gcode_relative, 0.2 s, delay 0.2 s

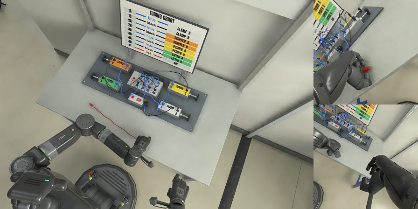R 362 -362 1024, -3 18 -98, 98 17 1, 13, tips 17 27 107, 17 67 108, 6 44 74, -10 40 66, -21 38 60. L 461 -115 818, 0 9 -100, -100 -8 0, 13, tips 17 -27 107, 17 -68 108, 6 -44 74, -10 -40 66, -22 -39 59. Base. Camera 319 -298 2094, 29 20 -93, 57 -82 0

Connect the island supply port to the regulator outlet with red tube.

T1 G91 G1 X0.0 Y0.0 Z0.0 A0.0 B0.0 C0.0 S13.1
T2 G91 G1 X-2.1 Y18.7 Z27.7 A0.0 B0.0 C0.0 S12.9
